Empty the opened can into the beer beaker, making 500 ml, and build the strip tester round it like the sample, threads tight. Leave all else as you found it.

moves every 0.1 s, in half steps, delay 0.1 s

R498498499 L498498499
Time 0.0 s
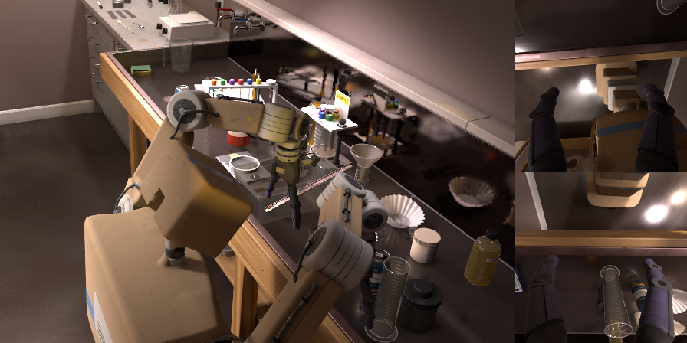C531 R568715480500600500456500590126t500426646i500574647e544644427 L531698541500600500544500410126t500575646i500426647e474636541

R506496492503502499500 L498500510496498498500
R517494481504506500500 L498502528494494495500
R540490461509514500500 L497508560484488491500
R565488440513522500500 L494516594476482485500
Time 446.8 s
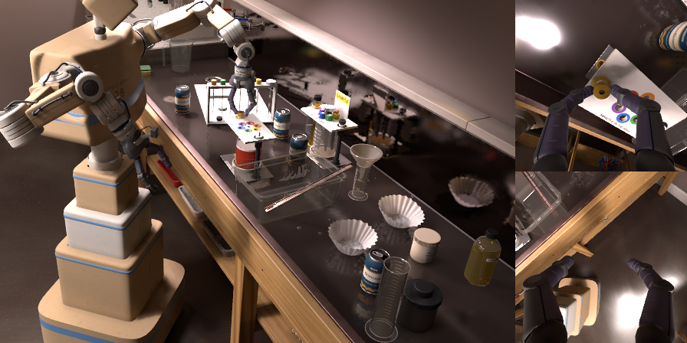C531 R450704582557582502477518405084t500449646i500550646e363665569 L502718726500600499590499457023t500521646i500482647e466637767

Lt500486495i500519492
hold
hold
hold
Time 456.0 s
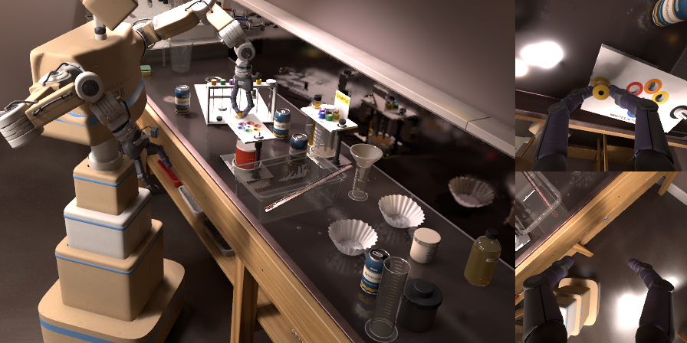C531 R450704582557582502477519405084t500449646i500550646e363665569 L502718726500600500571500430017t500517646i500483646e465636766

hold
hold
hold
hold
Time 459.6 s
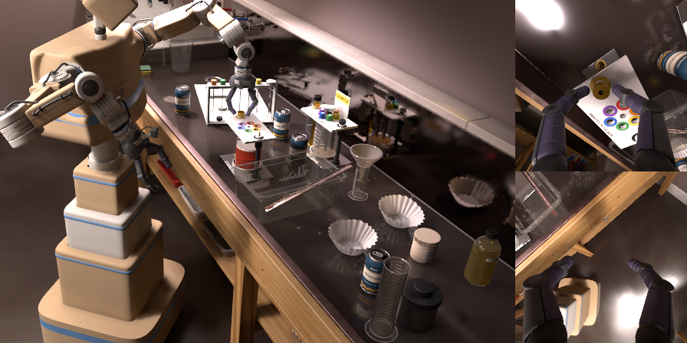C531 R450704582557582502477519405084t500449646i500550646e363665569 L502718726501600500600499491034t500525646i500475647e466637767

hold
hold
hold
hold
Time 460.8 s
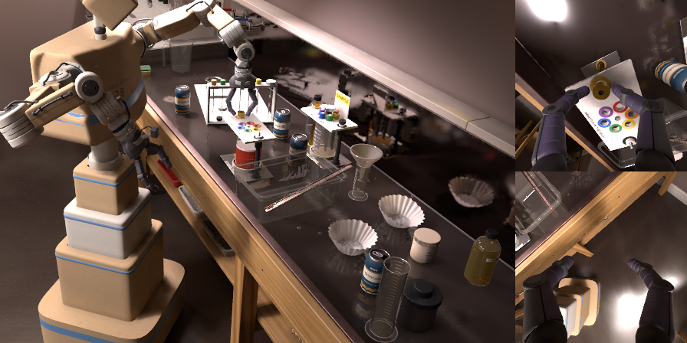C531 R450704582557582502477519405084t500449646i500550646e363665569 L502718725500600500600500501033t500525646i500476647e466637767

Lt500495500i500505500
Lt500495500i500505500
Lt500495500i500505500
Lt500499500i500505500
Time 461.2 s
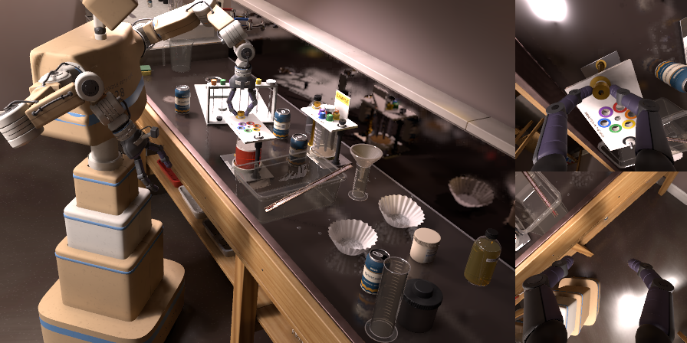C531 R450704582557582502477518405084t500449646i500550646e363665569 L502718725500600500600500501022t500519646i500481647e466637767

Lt500497499i500504499
Lt500492497i500511496
Lt500486494i500518492
Lt500486494i500519492
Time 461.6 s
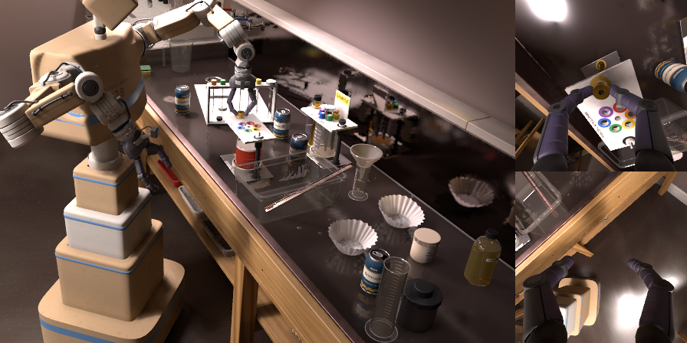C531 R450704582557582502477518405084t500449646i500550646e363665569 L502718725500600500600500501019t500518646i500482647e466637767

Lt500486495i500519492
hold
hold
hold
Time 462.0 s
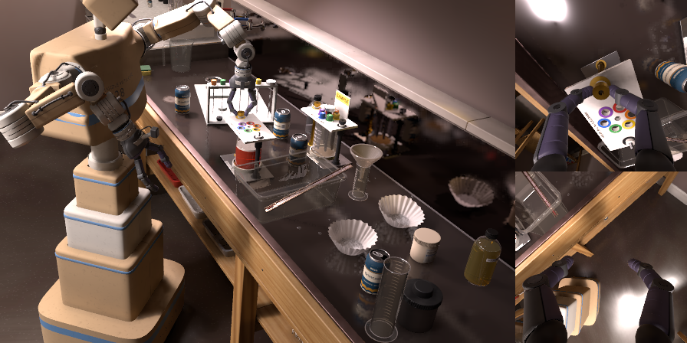C531 R450704582557582502477519405084t500449646i500550646e363665569 L502718725500600500600500501019t500518646i500483646e466637767

Lt500478490i500530485
Lt500469483i500542473
hold
Lt500469483i500543473
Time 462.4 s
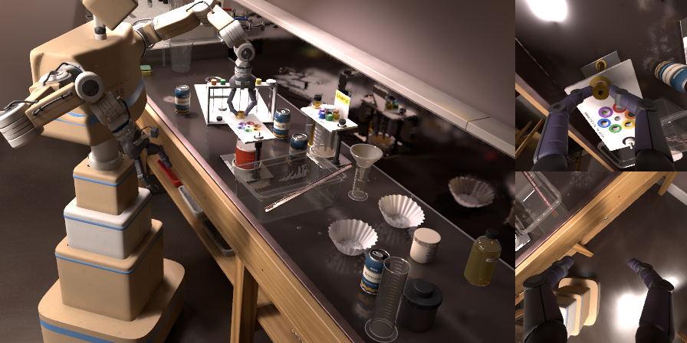C531 R450704582557582502477518405084t500449646i500550646e363665569 L502718725500600500600500501017t500517646i500483646e466637767

L497496503498506500500
L497496503498514500500
L497496503500518500500
L498496501500516500500
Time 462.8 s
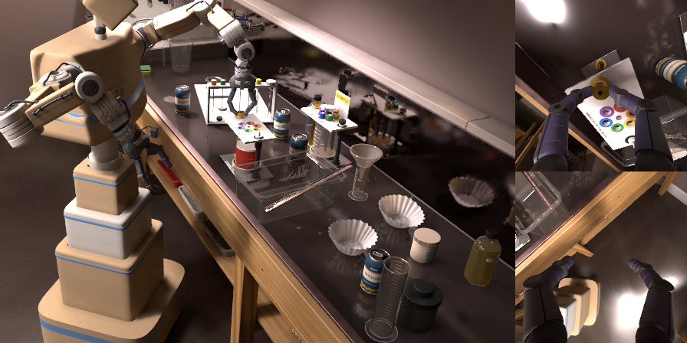C531 R450704582557582502477518405084t500449646i500550646e363665569 L502718726500600499600500495017t500517646i500483646e466637767

L498496501500510500500
hold
hold
hold
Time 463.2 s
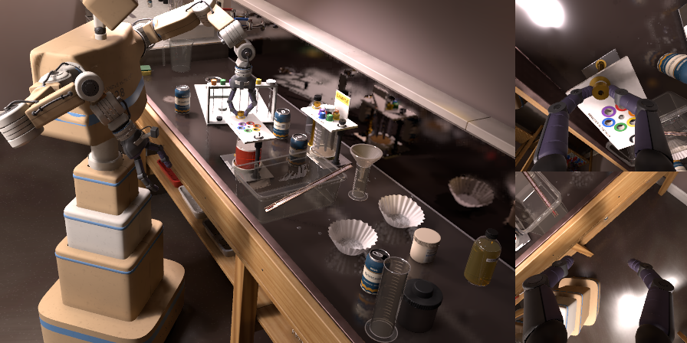C531 R450704582557582502477518405084t500449646i500550646e363665569 L502718725500600500599500490017t500517646i500483646e466637767

hold
hold
hold
hold
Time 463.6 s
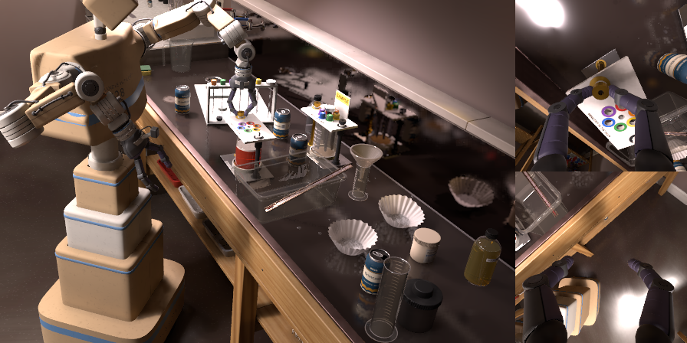C531 R450704582557582502477518405084t500449646i500550646e363665569 L502718725500600499599500490017t500517646i500483646e466637767

L496494501500516500500
L496494501500528500500
L495496503500522500500
L495496503
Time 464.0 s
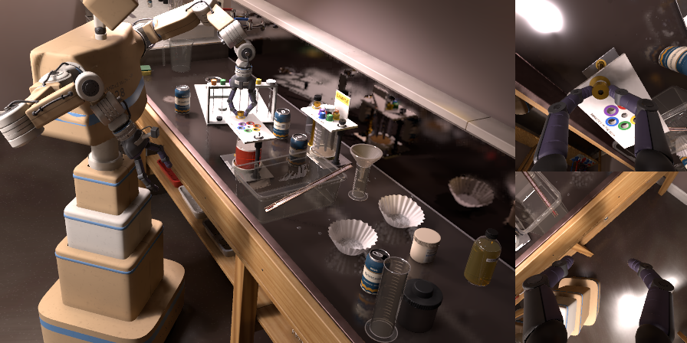C531 R450705582557582502477518405084t500449646i500550646e363665569 L502718725500600500598500479018t500517646i500483646e465636766

hold
hold
L497496505500516500500
L497496505500528498500
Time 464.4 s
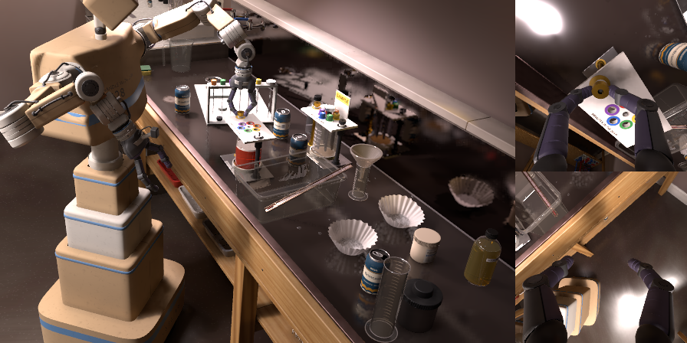C531 R450705582557582502477519405084t500449646i500550646e363665569 L502718725500600499597500476018t500517646i500483646e465636766

L498496510500520498500
hold
hold
hold
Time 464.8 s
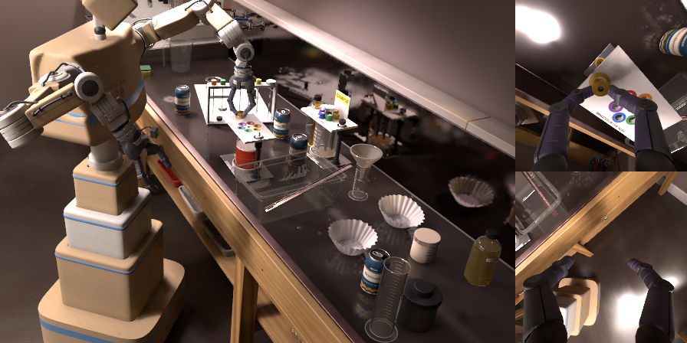C531 R450705582557582502477519405084t500449646i500550646e363665569 L502718724500600499594499465015t500516645i500484646e465636767

Lt500477489i500534481
Lt500492497i500513495
Lt500501500i500499500
Lt500503500i500497500
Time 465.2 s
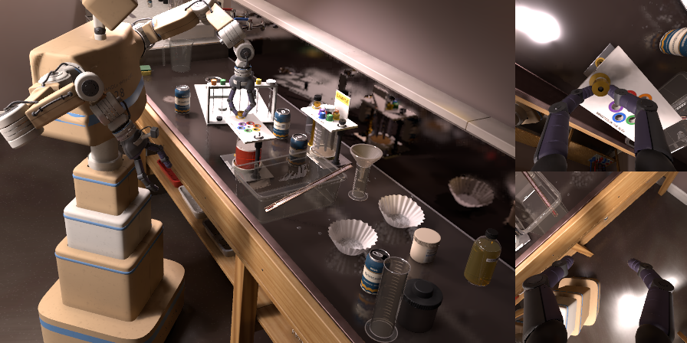C531 R450704582557582502477519405084t500449646i500550646e364665569 L502718724500600499594499465017t500517646i500483647e465636767

L500498510t500504500i500496500
Lt500510500i500491500
Lt500510499i500490499
Lt500507500i500493500
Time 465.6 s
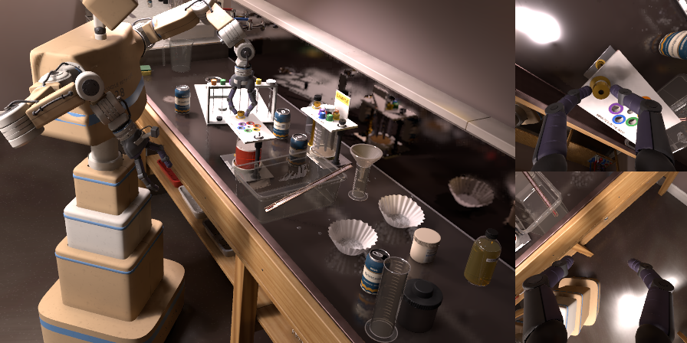C531 R450704583557582502477518404084t500449646i500550646e364665569 L502718725501600499594499465032t500525646i500477647e465635767

Lt500501500i500498500
hold
hold
L497490503i500501500
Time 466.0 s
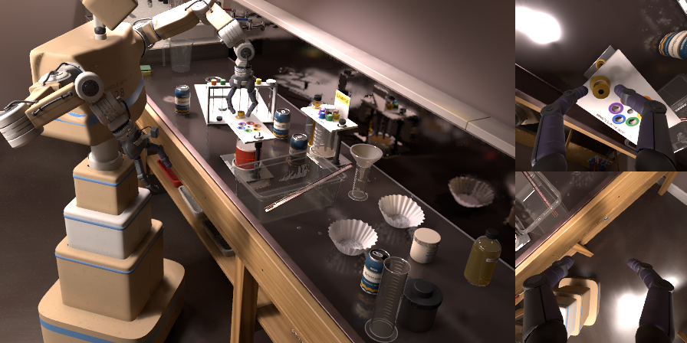C531 R450705582557582502477519405084t500449646i500550646e363665569 L502718725501600499594499465039t500528646i500472647e465635767

L497480503
L497468503
L497458503
L497464503
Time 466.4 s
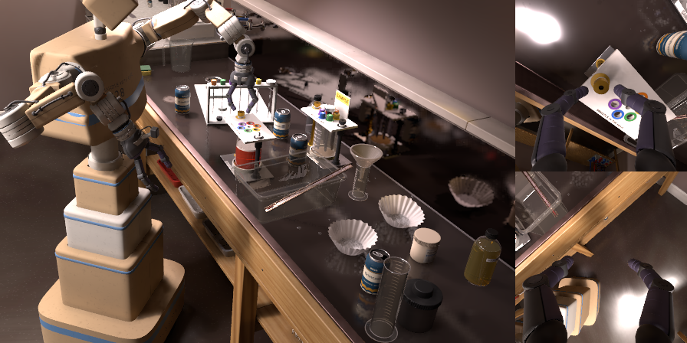C531 R450704582557582502477518405084t500449646i500550646e363665569 L502713725501600499594499465038t500528646i500473647e464634766

L497476503
L499486504
L499494504
hold
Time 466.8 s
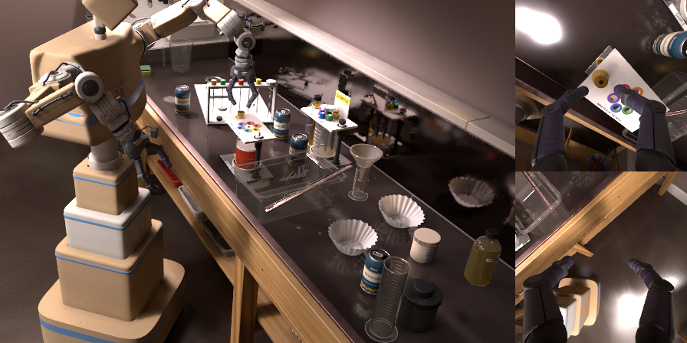C531 R450704582557582502477518405084t500449646i500550646e363665569 L502709725501600499594499465038t500528646i500473647e462631765

hold
hold
hold
L497500503
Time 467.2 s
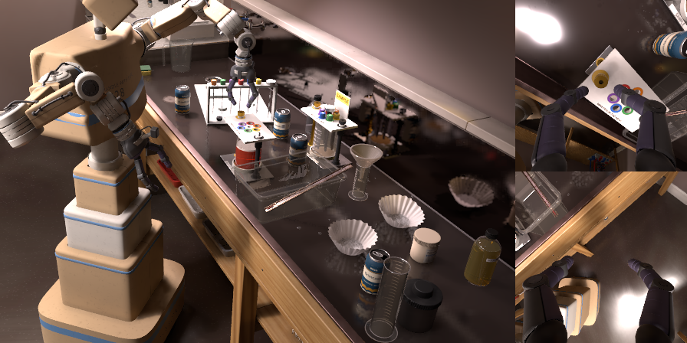C531 R450704582557582502477519405084t500449646i500550646e363665569 L502709725501600499594499465038t500528646i500473647e462631765

hold
hold
hold
L495494511497494503500t500498500i500504499
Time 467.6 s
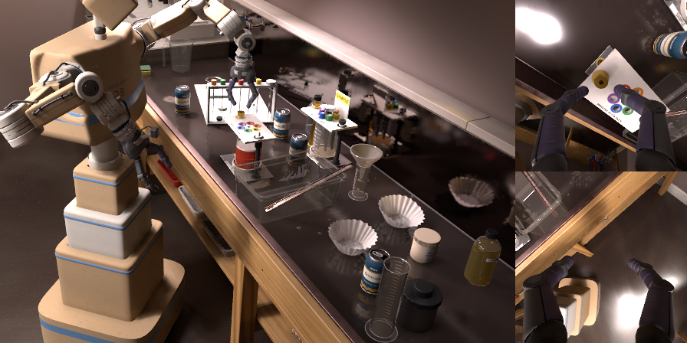C531 R450704582557582502477519405084t500449646i500550646e363665569 L502709725501600499594499465038t500528646i500473647e462631765

L493490519492484508500t500493498i500512497
L490484533486470515500t500497500i500505499
L487478544480458522500t500492498i500512497
L486474552477450527500t500502501i500495502e501500572
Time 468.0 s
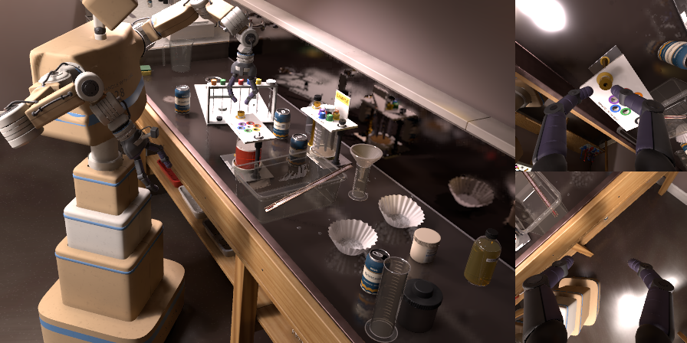C531 R450705582557582502477519405084t500449646i500550646e363665569 L501707730493599492598505480026t500523645i500480645e463631771

L485474554477448529500t500503501
L488472553476448531500i500492502
L490472553476448533500e498516571
L490474553475450535500e494518568
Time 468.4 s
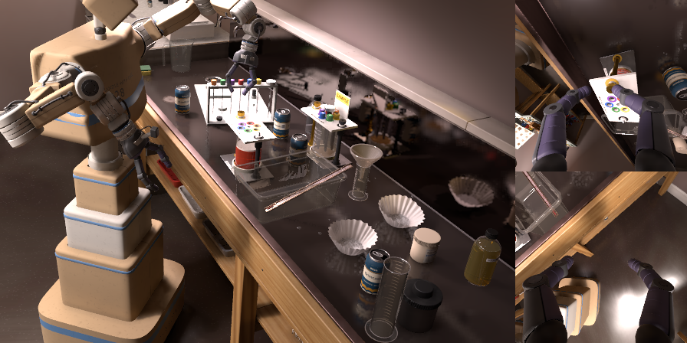C531 R450704582557582502477519405084t500449646i500550646e363665569 L498700741478592466594529519033t500525646i500476647e463633792

L488476553475454535500e492522568
L488474553475454537500e488524567
L488474553474454539500e487528565
L487474554474456541500e483530564
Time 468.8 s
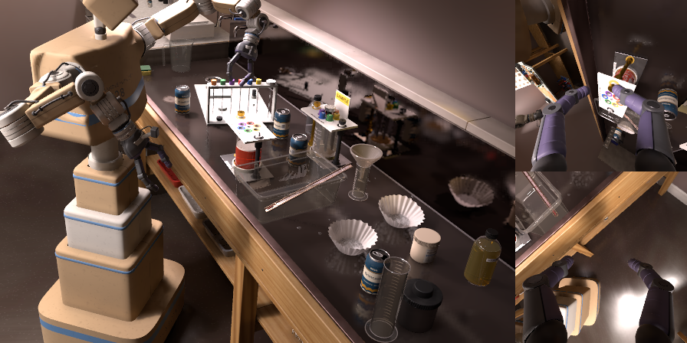C531 R450704582557582502477519405084t500449646i500550646e363665569 L496695751471576442571558540034t500525646i500475647e460639808

L485474556473460543500e479532561
L485474556473462543500e476534558
L483474556471462545500e472540557
L482474559471464546500e468540556
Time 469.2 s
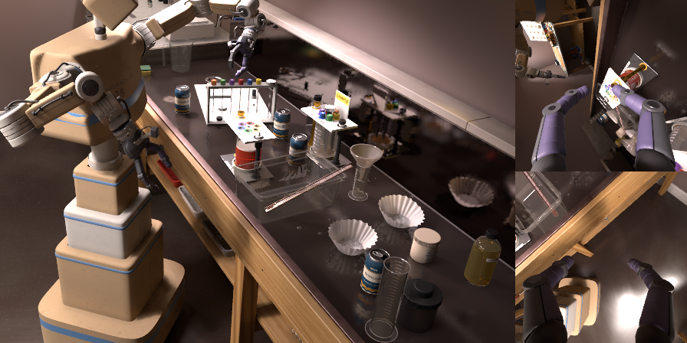C531 R450704583557582502477518405084t500449646i500550646e363665569 L494690761471556422540581543034t500525646i500475647e455644819

L481474561469468546500e467542554
L479474561467472546500e463544551
L479474565466472547500e457548550
L477474571466474547500e454548547
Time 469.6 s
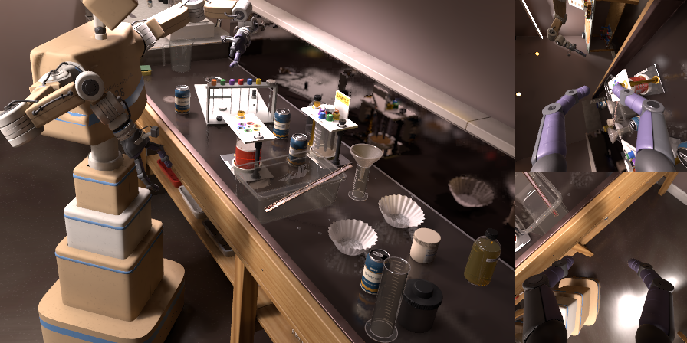C531 R450704583557582502477518404084t500449646i500550646e363665569 L490684774477526406501596527034t500525646i500475647e447653832

L477476571464478547500e451554542
L474478574462480549500e448558539
L473482578462482549500e452550530
L472490582465482551500
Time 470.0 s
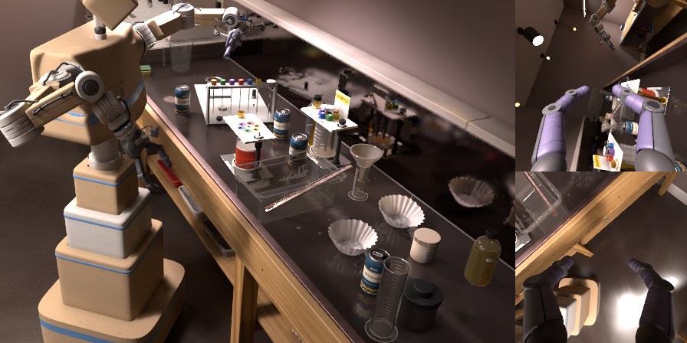C531 R450704583557582502477518404084t500449646i500550646e364665569 L486678792492490401460591494034t500525646i500475647e433668843

L472504584469482554500
L473524580475482556500
L477544573482482557500
L482570559496484559500
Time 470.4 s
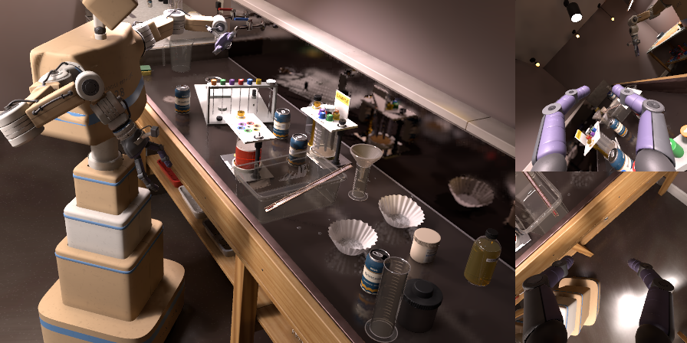C531 R450704583557582502477518404084t500449646i500550646e364665569 L482681807512474404432569473034t500525646i500475647e425673846

L485588546511488558500
L491602531524492557500
L493604519533498551500
L496592509537504542500
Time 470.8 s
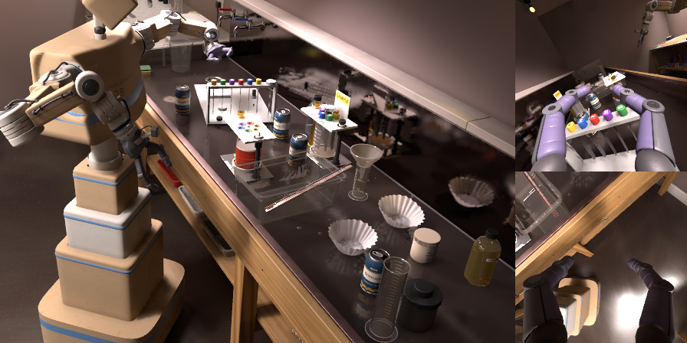C531 R450704583557582502477518404084t500449646i500550646e364665569 L480701816528491404412538471034t500525646i500475647e419675848

L497574503536508529500
L498564500535508525500
L498554500530506520500
L498542501525506516500
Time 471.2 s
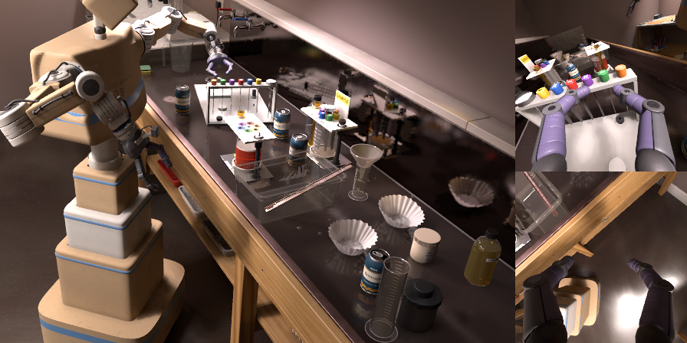C531 R450704583557582502477518404084t500449646i500550646e364665569 L479720817520524405404522485034t500525646i500475647e420671848

L498536501522506513500
L498536500522504513500
L498536500522504513500
L498536500520506513500
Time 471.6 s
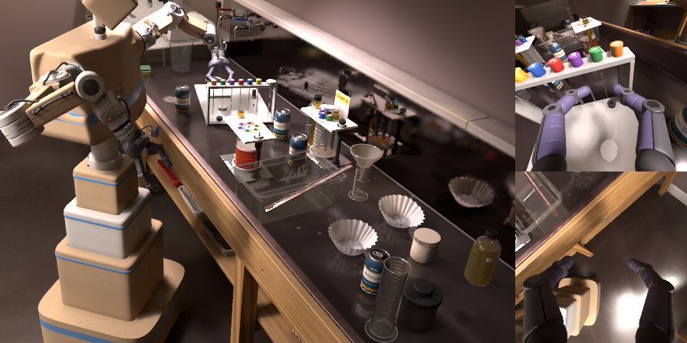C531 R450704583557582502477518404084t500449646i500550646e364665569 L479727817514538409402515491034t500525646i500475647e421668848

L499540498520506513500
L499542496520504513500
L499542496520504513500
L499544496520506513500
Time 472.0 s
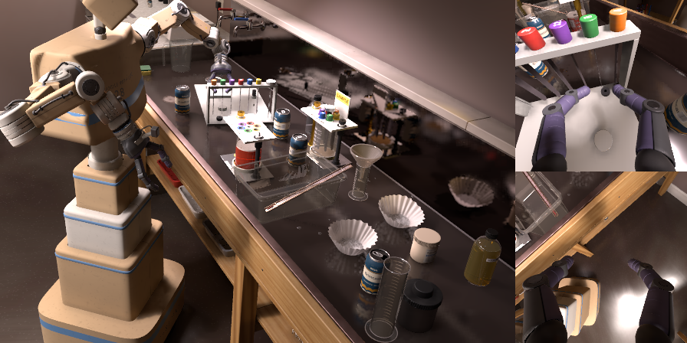C531 R450704583557582502477518404084t500449646i500550646e364665569 L480738817505553415400506498034t500525646i500475647e428664845

L498554491516504510500
L497560485511502507500
L496556483
L496550483502500500500
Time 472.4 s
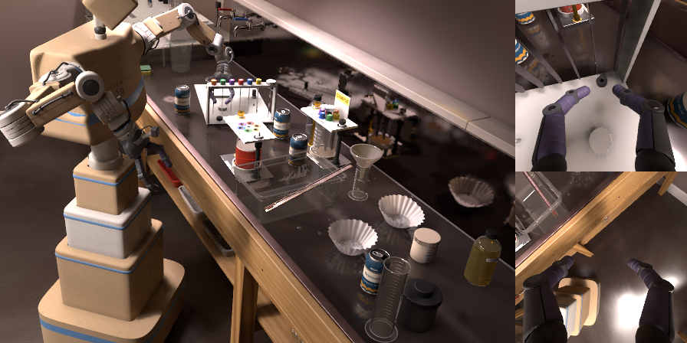C531 R450704583557582502477518404084t500449646i500550646e364665569 L480750814499560420400500501034t500525646i500475647e435668842

L495540485
L495526486
L496512491
L497504495
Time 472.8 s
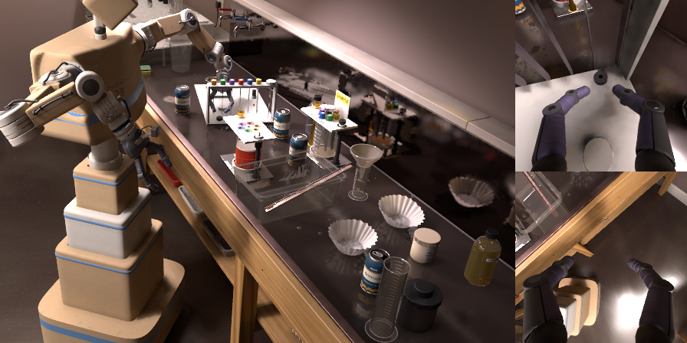C531 R450704583557582502477518404084t500449646i500550646e364665569 L479756812499560420400500501034t500525646i500475647e436671842

L497498497
hold
hold
hold
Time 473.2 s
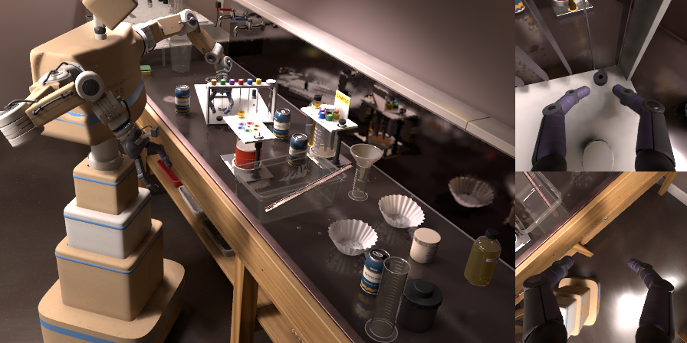C531 R450704583557582502477518404084t500449646i500550646e364665569 L479757811500560420400500500034t500525646i500475647e436672842

hold
hold
L497494497
L497494495
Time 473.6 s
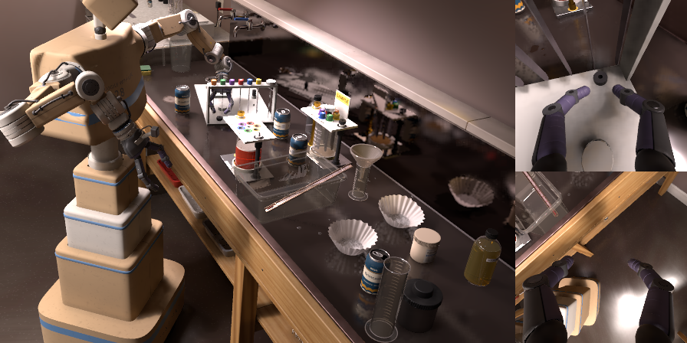C531 R450704583557582502477518404084t500449646i500550646e364665569 L479757811500560420400500500034t500525646i500475647e436672842

hold
hold
hold
R498500500
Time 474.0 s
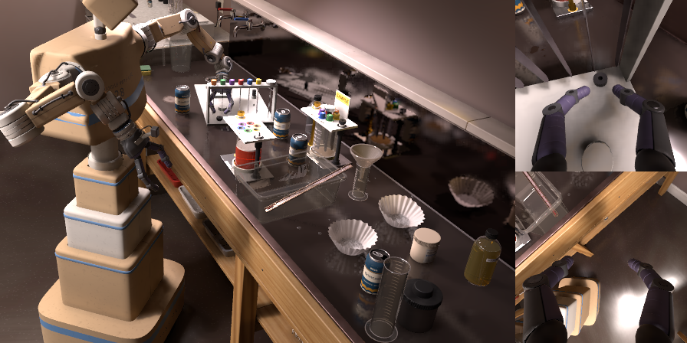C531 R450704583557582502477518404084t500449646i500550646e364665569 L479757811500560420400500500034t500525646i500475647e436671842

R498504500e502504500 Le500500500
R496512499e502512500 L498496500e498502501
R496518499e502520500 Le495504503
R498522500e502526500 Le493506503
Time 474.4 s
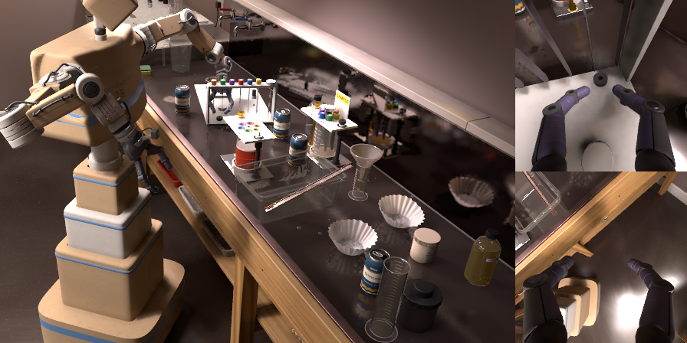C531 R450706583557582502477518404084t500449646i500550646e363666569 L479757811500560420400500500034t500525646i500475647e436671842

R498524500e504526499 Le493506503
R498524500e504526499 Le493508503
R498522500e502524500 Le496506501
R496518499e502520500 Le496506499
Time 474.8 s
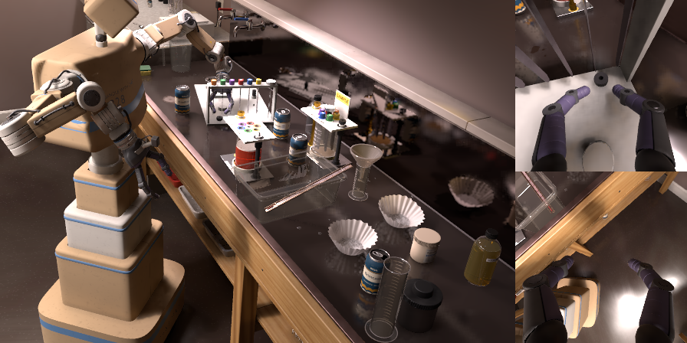C531 R450712583557582502477518404084t500449646i500550646e364672569 L479757811500560420400500500034t500525646i500475647e434673843

R496512499e502514500 L496496499e498504500
L496496499e500502498
Le503502497
hold
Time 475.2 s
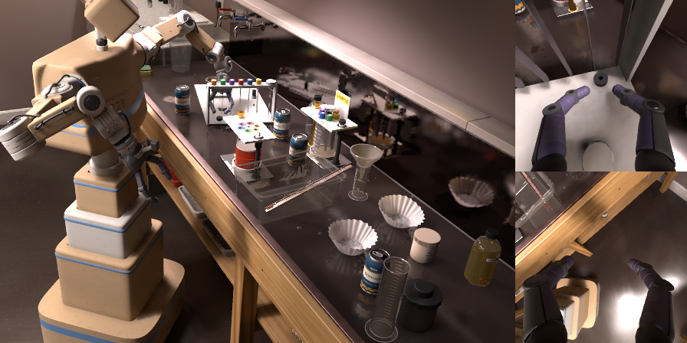C531 R450714583557582502477518404084t500449646i500550646e364675569 L479757811500560420400500500034t500525646i500475647e433674843

hold
hold
L497498497
L497502493
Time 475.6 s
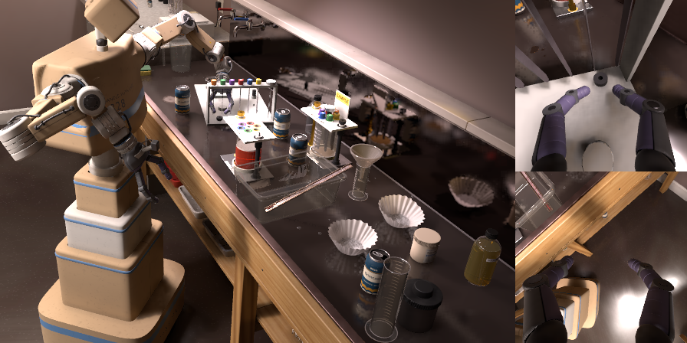C531 R450714583557582502477518404084t500449646i500550646e364675569 L479757811500560420400500501034t500525646i500475647e433674843

L499506487
L498508483
L498508483502500500500
L498506483
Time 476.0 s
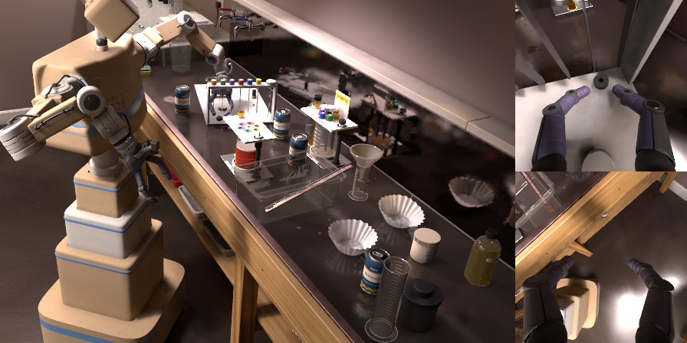C531 R450714583557582502477518404084t500449646i500550646e364675569 L479759808499560420400500501034t500525646i500475647e434675843

L500504484
L497502485
L497500487
L496498489
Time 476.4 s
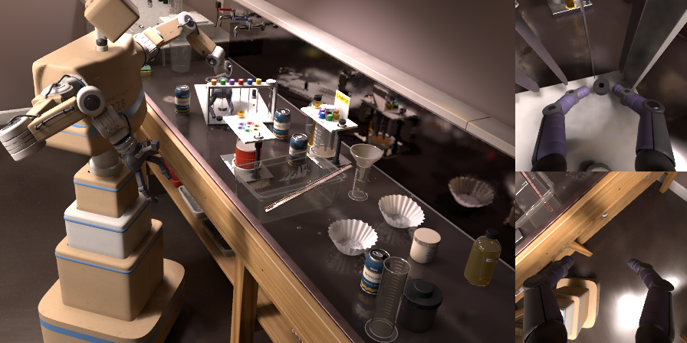C531 R450714583557582502477518404084t500449646i500550646e364675569 L480760804499561420400500501034t500525646i500475647e434675842

L498498491
hold
L497498497
hold
